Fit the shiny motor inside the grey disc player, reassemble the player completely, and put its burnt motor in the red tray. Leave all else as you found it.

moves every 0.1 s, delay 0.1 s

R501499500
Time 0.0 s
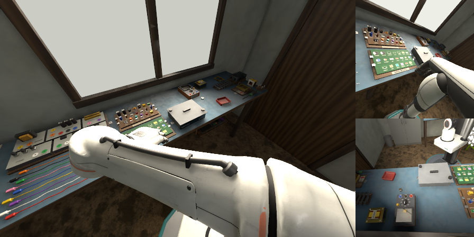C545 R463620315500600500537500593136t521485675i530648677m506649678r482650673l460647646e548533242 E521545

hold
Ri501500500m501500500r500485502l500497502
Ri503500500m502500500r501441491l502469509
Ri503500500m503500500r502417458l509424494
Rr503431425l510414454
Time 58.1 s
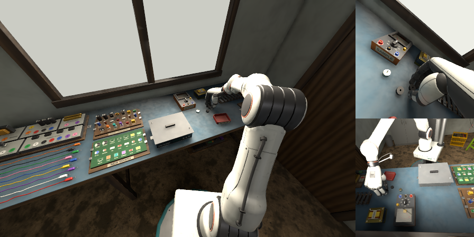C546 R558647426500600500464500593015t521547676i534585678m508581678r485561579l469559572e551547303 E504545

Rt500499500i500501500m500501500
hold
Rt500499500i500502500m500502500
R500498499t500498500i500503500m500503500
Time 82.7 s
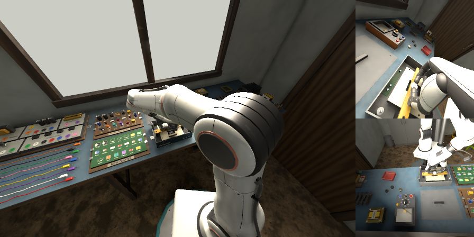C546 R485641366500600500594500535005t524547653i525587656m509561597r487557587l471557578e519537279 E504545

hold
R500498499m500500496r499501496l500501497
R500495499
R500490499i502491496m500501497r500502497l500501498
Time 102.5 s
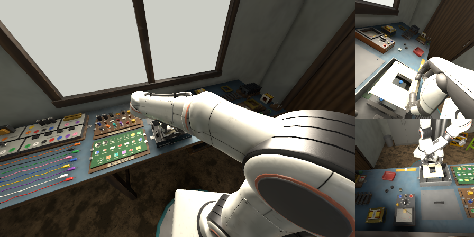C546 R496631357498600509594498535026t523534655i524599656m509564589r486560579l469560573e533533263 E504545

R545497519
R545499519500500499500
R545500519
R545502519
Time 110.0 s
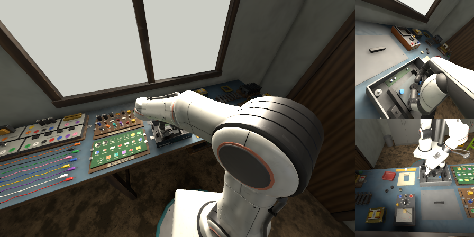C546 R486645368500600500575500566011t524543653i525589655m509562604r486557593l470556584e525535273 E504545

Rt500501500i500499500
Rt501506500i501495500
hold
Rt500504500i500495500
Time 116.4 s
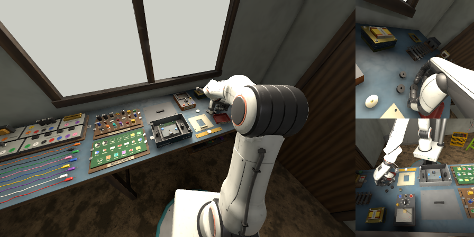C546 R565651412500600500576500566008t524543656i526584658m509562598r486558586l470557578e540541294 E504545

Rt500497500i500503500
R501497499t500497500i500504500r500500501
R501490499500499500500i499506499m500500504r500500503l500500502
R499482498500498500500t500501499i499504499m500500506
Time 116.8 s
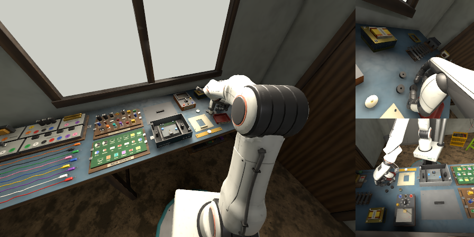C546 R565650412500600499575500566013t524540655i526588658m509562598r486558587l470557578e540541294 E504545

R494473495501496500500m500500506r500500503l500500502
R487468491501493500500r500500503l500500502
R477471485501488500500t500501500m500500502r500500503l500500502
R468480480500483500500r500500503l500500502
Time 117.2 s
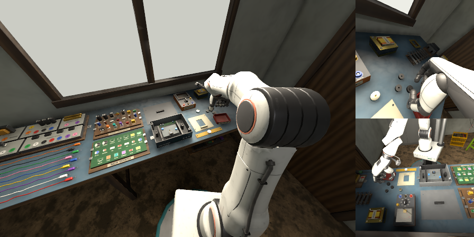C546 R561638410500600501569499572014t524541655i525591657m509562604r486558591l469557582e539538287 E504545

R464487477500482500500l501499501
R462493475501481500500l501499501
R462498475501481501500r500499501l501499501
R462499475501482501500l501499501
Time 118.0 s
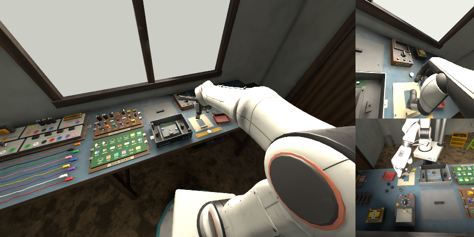C546 R528634390501600504520496598013t524542655i525591657m509561605r486557594l470555584e538532260 E504545

R461500475500482501500
R461500476500482501500
R462500476501482501500
R464501478501483502500
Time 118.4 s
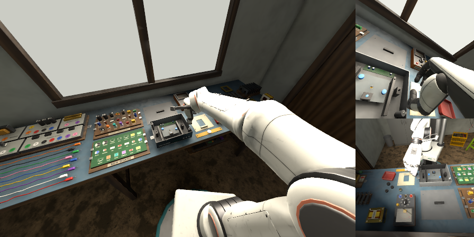C546 R511634379501600506492494599013t524542655i525591657m509561605r486557594l470555584e539533251 E504545

R467502480500487502500
R473502483499491501500
R479503487499494501500
R486505491
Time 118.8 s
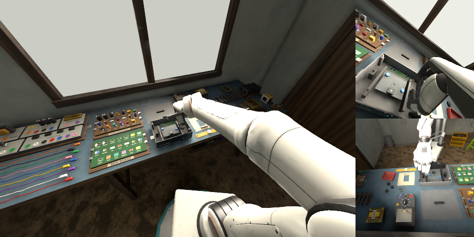C546 R498634371500600507474493596013t524542655i525591657m509561605r486557594l470555584e541533246 E504545

R493504495499498502500
hold
hold
hold
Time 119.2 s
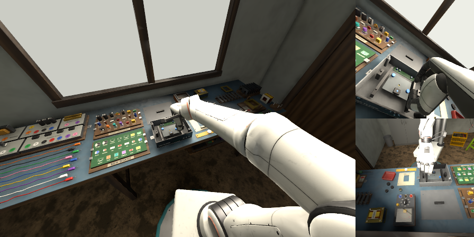C546 R495636369498600506471494596013t524542655i525591657m509561605r486557594l470555584e542533246 E504545

hold
R500506500500501500500i500499500
R501513500t501506498i501494498m500500499r500501498l500500499
R501516499t500502500i500497500m500500501r500501500l500500501
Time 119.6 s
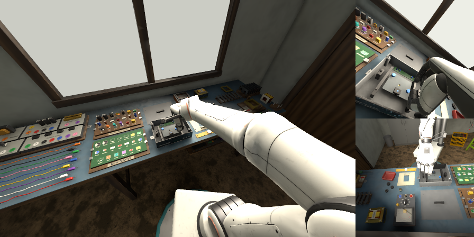C546 R495638369498600506472494596013t524542655i525591657m509561605r486557594l470555584e542533246 E504545

R501515499t500504498i500496498m499500500r500500499l501500500
R500514499t501510496i502490495m500500496r500500497l500501497
R500512499t500499500i500498500m500501500r500499500l501500500
R501510500t500504499i501495499m500501498r500500498l500500499
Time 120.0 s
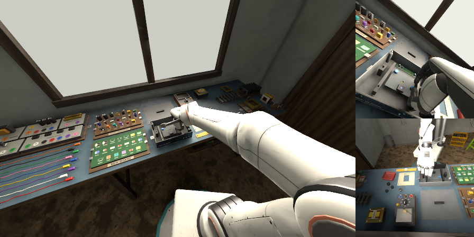C546 R495644369498600506472494596000t525551651i526582653m509561602r486557592l470556582e541533250 E504545

R501508500t499494503i499506503m500500503r500500502l500500502
R501506500
R501504499i499505502l500500502
Rt500499501
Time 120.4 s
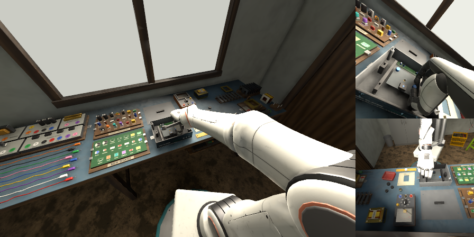C546 R495648369498600506472494596007t524546654i525587656m509561605r486557593l470556584e540532252 E504545

hold
hold
Rt500506500i500495500
hold
Ri501495500
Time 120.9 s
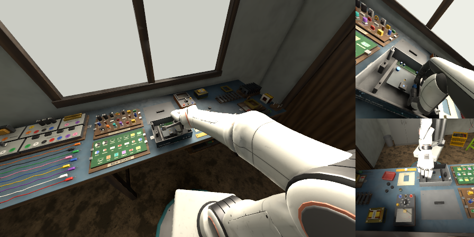C546 R495648369498600506472494596004t524549654i525586657m509561605r486557594l469556585e540532252 E504545

Rt500498500i501495500
Ri501495500
Rt500499500i500499500
Rt501510496i501492495m500500498r500500498l501500498
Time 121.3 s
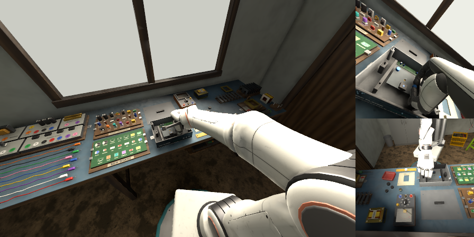C546 R495648369498600506472494596002t524548654i526581657m509561605r486557594l469556585e540532252 E504545

Rt502519491i503483489m500500495r500500496l501501496
Rt503525487i504477485r500500496
Rm500500495r500500496l501501496
Rt504525487i505477486m500500495r500500496l501501497
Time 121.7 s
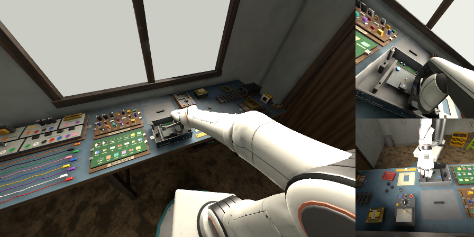C546 R495648369498600506472494596000t524551654i527580656m509561600r486557590l470557581e540532252 E504545

R500500500r500500496l501501497
Rt504523488i503478487m500500496r500501496l500501497
Rt505524487m500500496r500501496l500500497
Rt505525486i505477485m500500496r500501496l500501497
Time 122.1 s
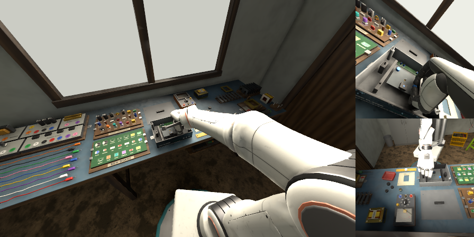C546 R495648369498600506472494596000t523551654i526579656m509562595r486558585l470558577e540532252 E504545

R501500500m500501496r499501496l500501497
R501498500l500501497
R501497500m500502498r499502498l500501498
R501495500
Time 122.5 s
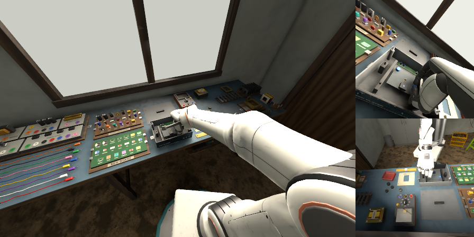C546 R495648369498600506472494596000t523551654i526579656m509563590r486558580l469559573e540532252 E504545

R501494500
R501493500i505477485r500502499
R501493500
R501493500
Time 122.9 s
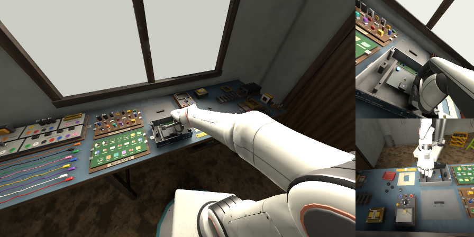C546 R495647369498600506472494596000t523551655i526579657m509564589r486560579l469560572e540532251 E504545

R500497500
R500498500t505521488i504481488m500501499l500500499
R501498499t504517491i503485491m500501497r499502498l500501498
R501498499t503513493i502489493m500501497
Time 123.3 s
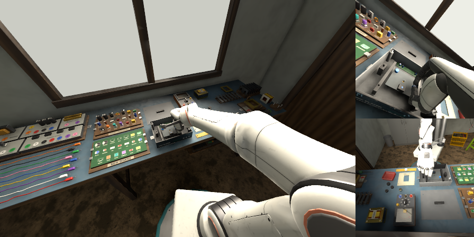C546 R495645369498600506472494596000t524551655i526579657m509564589r486561579l469560572e540533251 E504545

Rt503511494i502490495m500500499r500501499
Rm500500501l501499501
hold
Rr500499501
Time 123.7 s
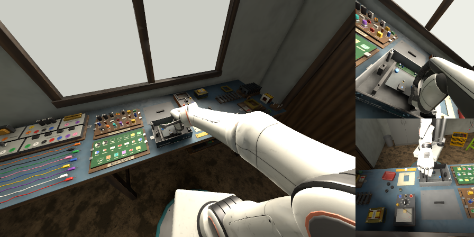C546 R495645369498600506472494596000t524552655i526579656m509565587r486562578l468560571e540533250 E504545

hold
R500496500
R500490499
R502483500
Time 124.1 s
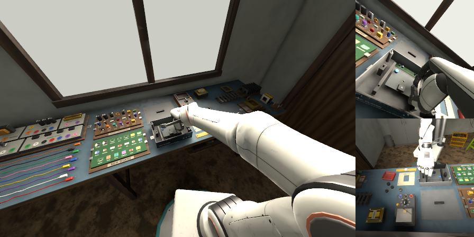C546 R495644369498600506472494596000t524552655i526579657m509565588r486561579l469560571e540533250 E504545

R504478503
R510478511
R517482520m500499501
R525488529
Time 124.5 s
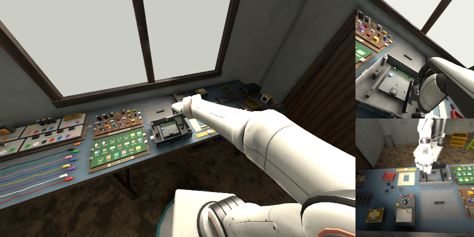C546 R498635373498600506472494596000t524552655i526579657m509565588r486561579l469560571e541533247 E504545

R531493534t502514492i502488493
R534497538t503517491i503486492
R535499539t503519489i503484490
R535500540t504521488i504481489
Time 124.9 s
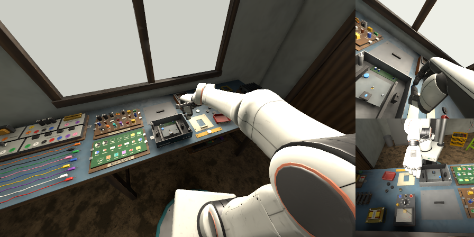C546 R510633388497600505472495596000t524552654i527579657m509564589r486561579l469560571e538532257 E504545

R535499539t504524486i504479487
R535499539t504525485i505478486
R535500538t504527485i505476485
R534503538
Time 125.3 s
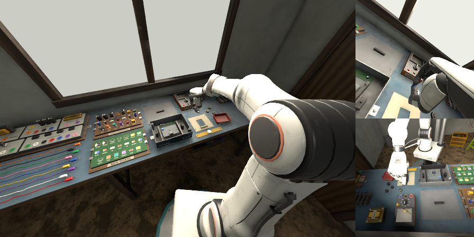C546 R526633406497600505472495596000t524552654i526579657m509564589r486561579l469560571e538534274 E504545

R533507537
R530515534
R524522527
R516526518502501499500
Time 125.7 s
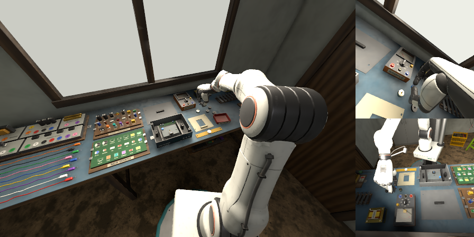C546 R539638421497600504472495596000t524553655i526579657m509564589r486561579l469560571e542539290 E504545

R509525509
R504522504
R501518501
R500511500t505524486i505476485
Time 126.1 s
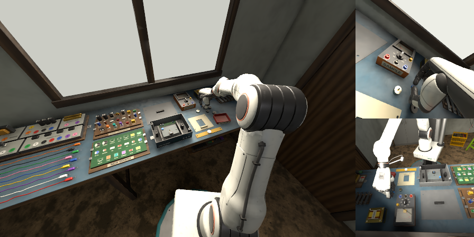C546 R543648426498600505472494596000t524553655i526579658m509564589r486561579l469560571e545543299 E504545

R500505499t504520488i504480488m500501499r499501499
Rt504516491i503484491m500501497r499502498l500501499
Rt503512493i502488493m500501498r499501498
Rm500499500r500500499
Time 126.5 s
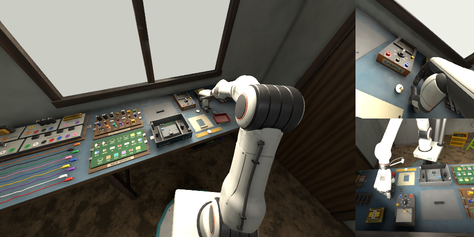C546 R543651426498600506473494596000t524552655i526579658m509565587r485563578l468560571e545544300 E504545

Rr500499501l501499501
hold
R500498499
Rm500500501
hold
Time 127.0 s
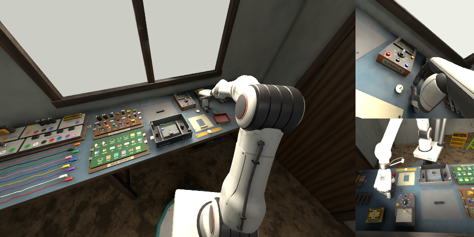C546 R543650426498600506473494596000t524552655i526579657m509564587r486561579l468560571e545544300 E504545

R500499499
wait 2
R500500499
R500502499
R500503499
R500502499
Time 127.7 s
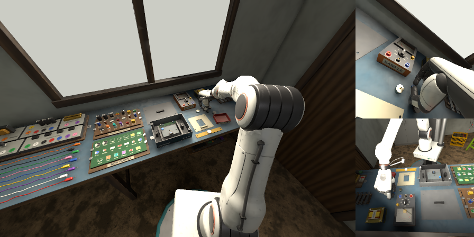C546 R543651426498600506473494596000t524552655i526579657m509564588r486561579l468560571e545544300 E504545

R501501499
R501502499
R500503499
R500499499t503516492i503486492m500500501l501500501
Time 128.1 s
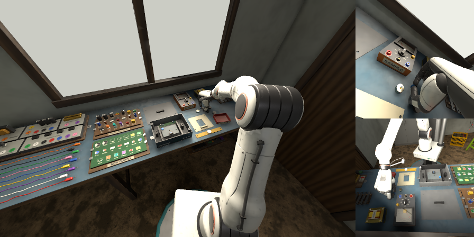C546 R543652426498600506473493596000t525552655i526579657m509564588r486561579l468560571e545544300 E504545

hold
Rt502516492
hold
hold
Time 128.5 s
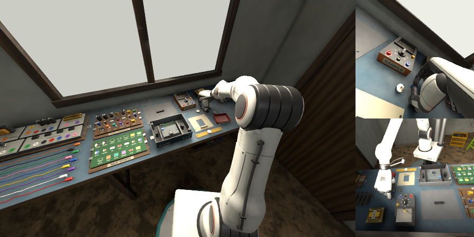C546 R543652426498600506473494596000t525552655i526579657m509564589r486561579l469560572e545544300 E504545

hold
R500498499t501508496i501493496
Rt501500500i500499500l500500501
Rt500499500i500501500l500500501
Rt500498500i500502500l501500500
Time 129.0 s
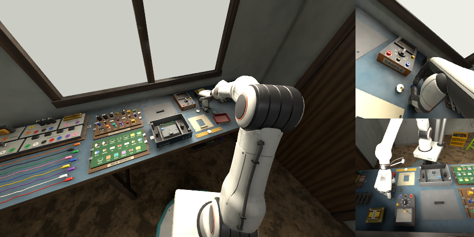C546 R543651426498600506473494596000t525552655i526579657m509564589r485561579l468560572e545544300 E504545

Rt500497500i500503500l501500500
R500497499t500494500i499507500m500499505r500498503l501498503
R500490499500499500500t500496500m500499508r500498505l500499505
R500482499m500499508r500497510l501499506
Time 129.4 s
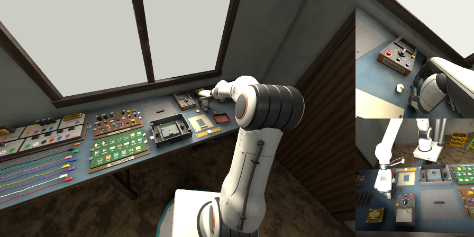C546 R543651426498600506473494596003t525549655i526583657m509563590r486561580l468559573e545544300 E504545

R497473496500499500500m499500509l501499503
R492468492500498500500m499499508r500500505l502497505
R482466484500497500500t500501500m500500503r500500503l501498504
R472471476500496500500m500500503r500500503l501498504
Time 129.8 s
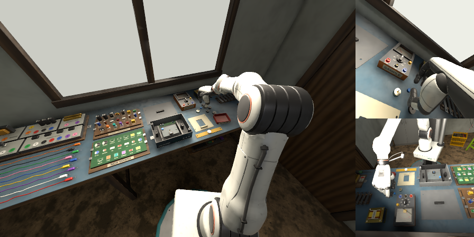C546 R541640424498600507470493595007t525546655i525587657m509562602r486558589l469557579e544541295 E504545

R464481470500495500500l500500503
R461490467499495500500r500499502
R460496466499495500500m500500501
R460498465500494501500l501500501
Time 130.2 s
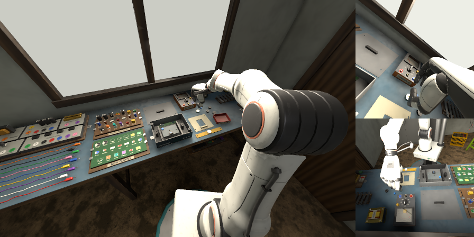C546 R527632412498600507464493593006t525547655i525587657m509562605r486558593l469555584e540536282 E504545

R459500465500494501500
R460500466499495501500
R460500466499495501500
R461499466500494501500
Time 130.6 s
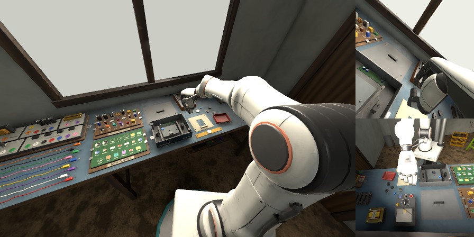C546 R509631397497600507457492590006t525547655i525587657m509562605r486557593l470555585e537533269 E504545

R460500465499494501500
R460500466499495501500
R462502468500495501500
R466504471500495501500
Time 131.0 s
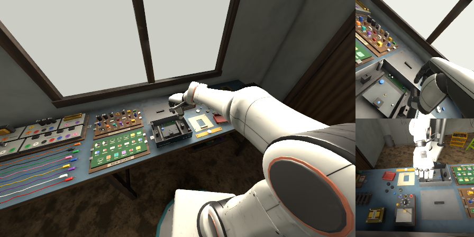C546 R491632383497600508450492586006t525547655i525587657m509562605r486557593l470555585e538532259 E504545

R473508476499497501500
R479511482499498501500
R487512489
R493512494
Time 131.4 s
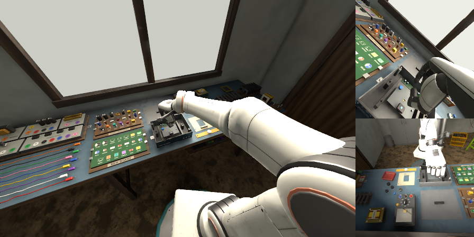C546 R479635372496600508446492584006t525547655i525587657m509562605r486557593l470555585e539532255 E504545

R497507497
hold
hold
hold
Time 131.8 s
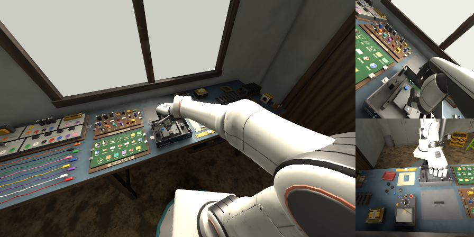C546 R476639370496600507446492583006t525547655i525587657m509562605r486557593l470555585e539532256 E504545

hold
hold
R497504497
R493510494
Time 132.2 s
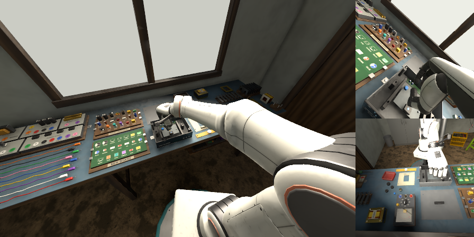C546 R476639370496600507446492583006t525547655i525587657m509562605r486557593l470555585e538532256 E504545

R493514495
R495514497
R499512498
R501509499
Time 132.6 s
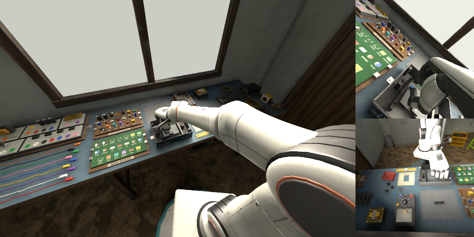C546 R474645369496600507445492583006t525547655i525587657m509562605r486557593l470555585e537532258 E504545

R501507499
R500505500
hold
R501500499i500500499
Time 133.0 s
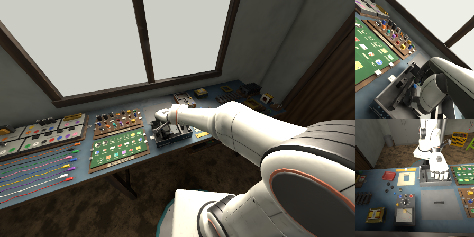C546 R473648369496600507446492583006t525547655i525587657m509562605r486557593l470555585e537532260 E504545

hold
Rt500499500
R501500500
hold
Rt500502500i500498500
Rt500504500i500496500
Ri500496500
Rt499503500i500495500
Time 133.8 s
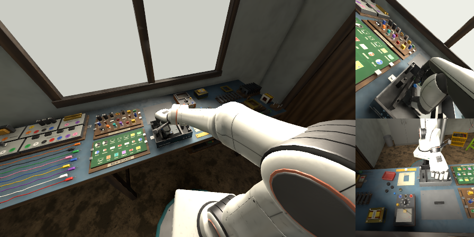C546 R474648369496600507445492583003t525549654i526585656m509562605r486557593l470555585e537532260 E504545

Rt500502501i499500500
Rt501502499i501496498l500500499
Rt502512494i503487493m500500496r500501497l500501497
Rt503520488i505479487r500500496l501501496
Rt503522488i504478487m500500495r500500496l501501496
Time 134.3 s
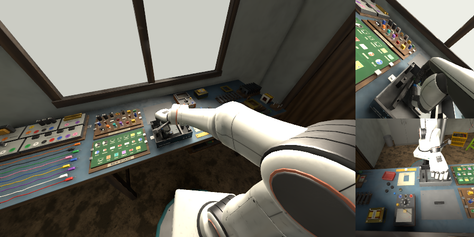C546 R474648369496600507446492583000t525552654i526582656m509562604r486557593l469556584e537532260 E504545

Rt503524487i505477487m500500495r500500496l501501496
Rr500500496l501501497
Rm500500496r500501496l501501497
Rm500500496r500501496l500501497
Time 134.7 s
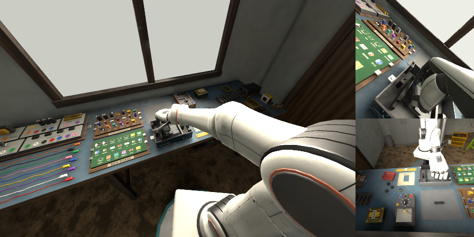C546 R474648369496600507446492583000t525553654i526581656m509562597r486557586l470557578e537532260 E504545

hold
R501499499m500500496r500501496l500501497
R501497499
R501496499t503524486m500501497r499501497l500501497
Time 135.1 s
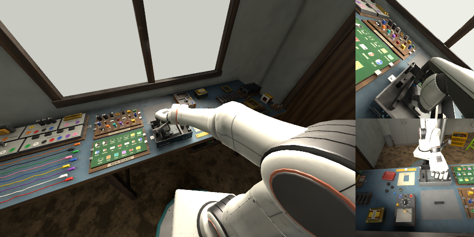C546 R474648369496600507446492583000t525553654i526581656m509562593r486558583l469558575e537532260 E504545

R501495500
R500494500i505477485m500502498r499502499
R500493500
R501493500
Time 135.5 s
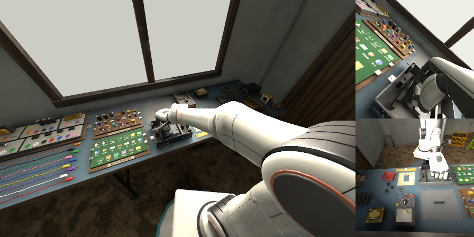C546 R474647368496600507445492583000t525553655i526581657m509563590r486559580l469559572e537532260 E504545

R501492500
hold
R501493499t504526484i505475484r500501499
hold
